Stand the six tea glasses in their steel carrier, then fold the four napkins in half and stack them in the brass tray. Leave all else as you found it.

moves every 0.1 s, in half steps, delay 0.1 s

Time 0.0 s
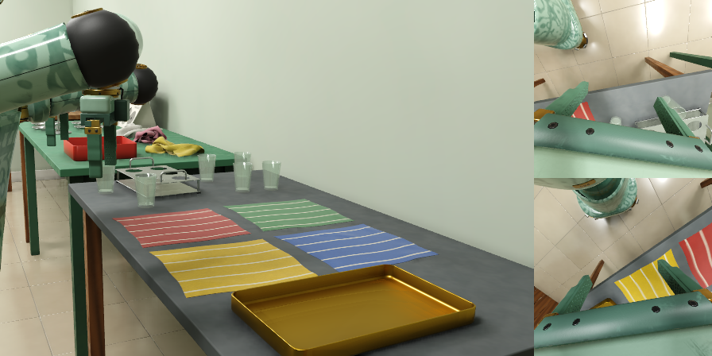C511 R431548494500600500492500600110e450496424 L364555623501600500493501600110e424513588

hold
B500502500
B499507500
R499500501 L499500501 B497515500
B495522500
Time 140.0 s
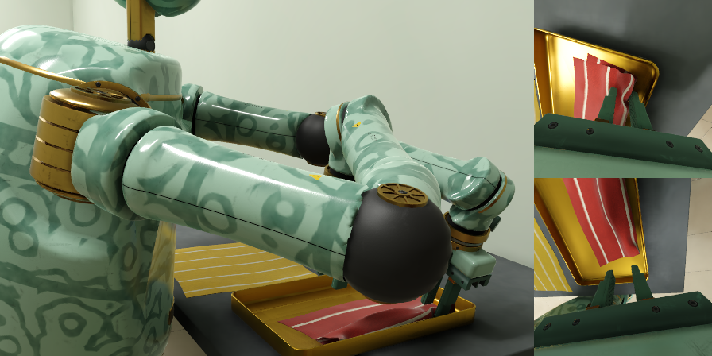C511 R525574437491598517548520414028e526533357 L569593460486596526547529417022e525531496

L500482497
L500472500
L500464500497500497500
L499462501491500494500e509470537
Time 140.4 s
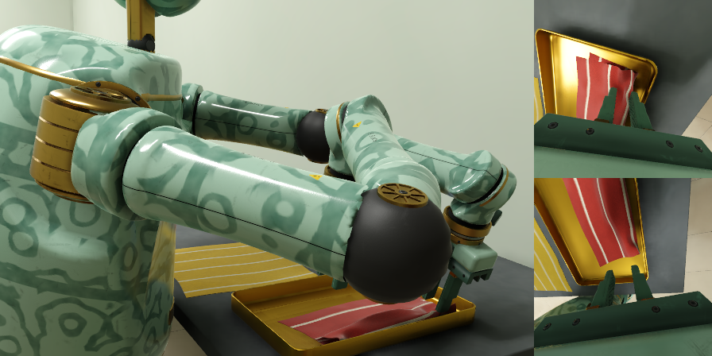C511 R525574437491598517548520414028e526533357 L569590460486596526547529417022e525529496

L496462504487500493500
L494462506484500493500
L494464506484500493500
L496468507489500494500
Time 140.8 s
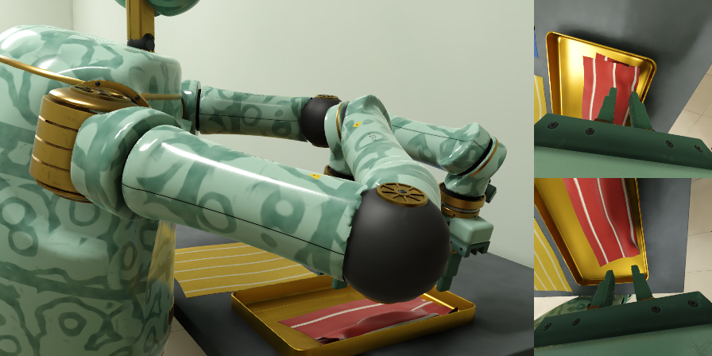C511 R525573437491598517548520414028e526533357 L568582460491598518548520414022e527523506

L497472506490500496500
L497480503493500496500
L496486501494500497500
L497492500
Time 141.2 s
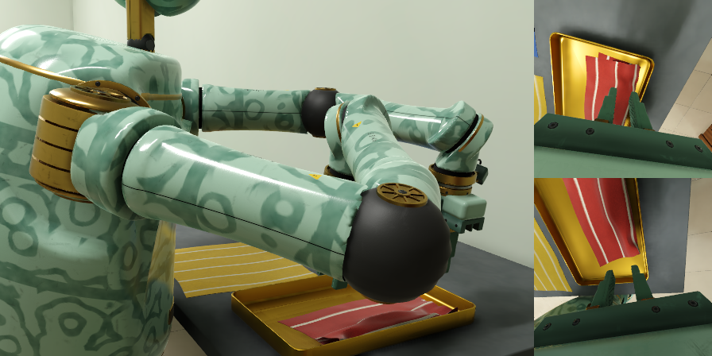C511 R525574437491598517548520414028e526533357 L568576461495599510548511413022e527521514

L500496500
hold
hold
R489504517497500500540 L490502516500500500540
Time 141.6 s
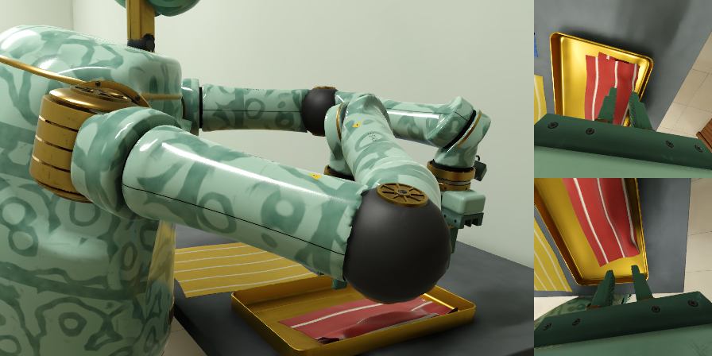C511 R525574437491598517548520414028e526533357 L568575461495599509548510413022e527520515

R480508537496500499500 L480506534499500499540
R471512561494502497500 L471510555496502499529
R462516575493504496500 L465512567496502499500
R457518581491504494500 L461514571496502499500
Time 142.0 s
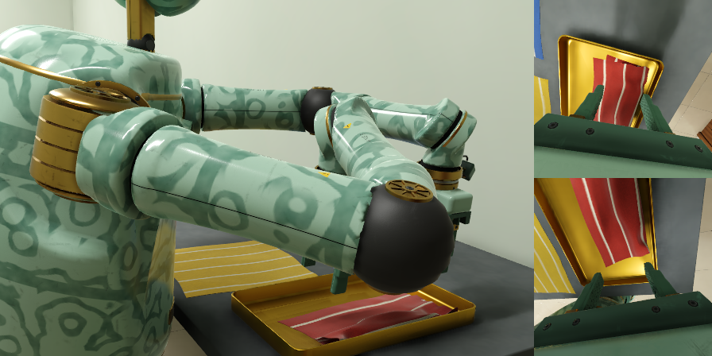C511 R522575445491599515548517414068e530534366 L564576468496600508548508413067e526521524

R457516581493502496500 L461514574496504499500
R458516582493502496500e509512607 L460514575494504500500
R458518582493504496500 L461514574
R457518581493504496500 L460514572497502500500
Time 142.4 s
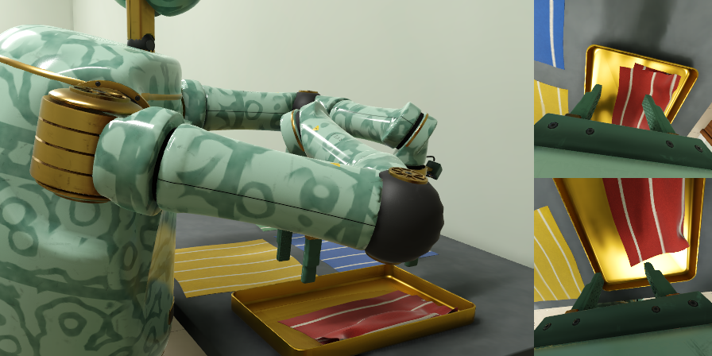C511 R513579462495600508546510412068e533536388 L556579484498600504546504411069e520524544

R458516580493502496500 L461514571496504499500
R464514571493502496500 L464512562496504499500
R469512560494502497500 L471510553
R476508541497502497500 L479508538
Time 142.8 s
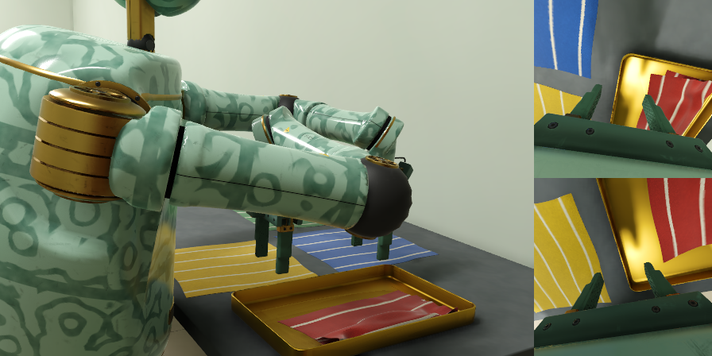C511 R503584480499600501544502410068e530536414 L547583500500600501544501410069e508527562

R483506528499500499500 L486504526499502499500
R490502516 L492500514
R497500506500500500500
L499500499
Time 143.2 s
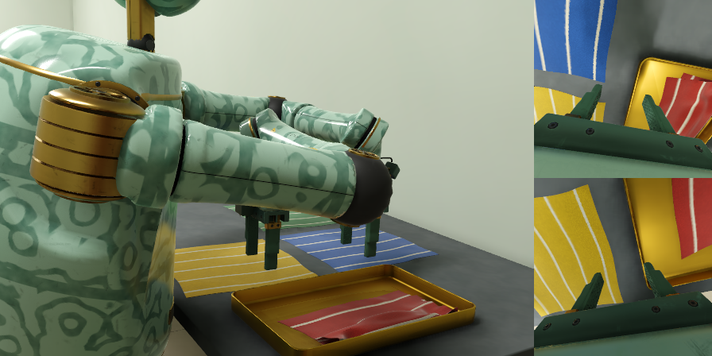C511 R500585486500600500544500410068e528536419 L545583505501600500543500410069e504528566

hold
hold
R497500500
B498502500
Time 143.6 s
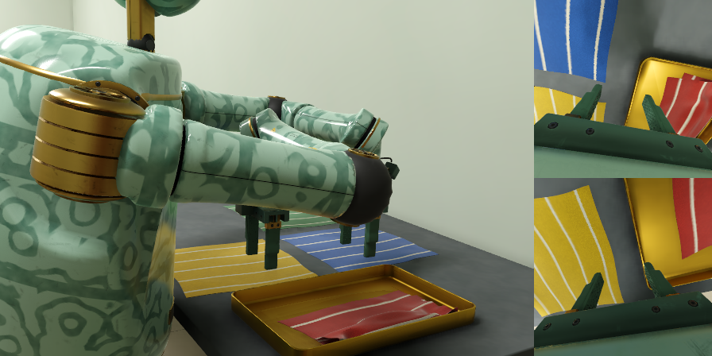C511 R500585486500600500544500410068e528535419 L545584505501600500543500410069e504528566

B492506500
B485512500
B477519500
B470525500
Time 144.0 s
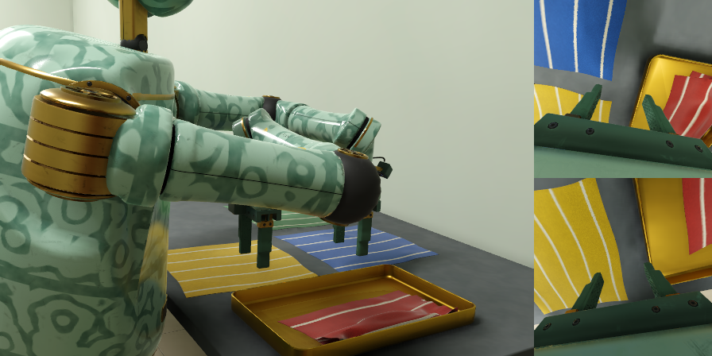C511 R494585490500600500544500410068e522536424 L539584509500600500543500410069e498528570

B465528500
B463530500
B463530500
B465529501
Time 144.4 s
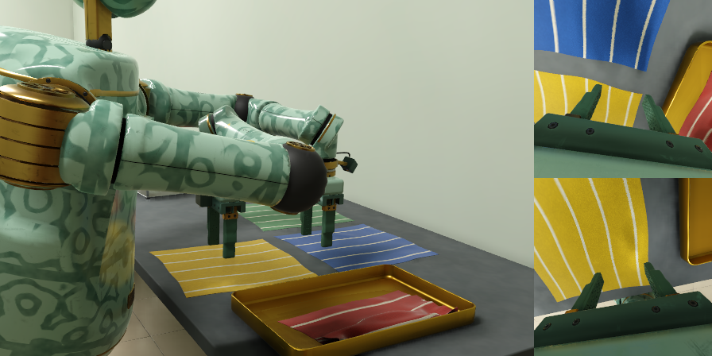C511 R480585500500600500544500410068e510536432 L524584519501600500543500410069e486528578

B468526501
B474522500
B481516500
B488509500
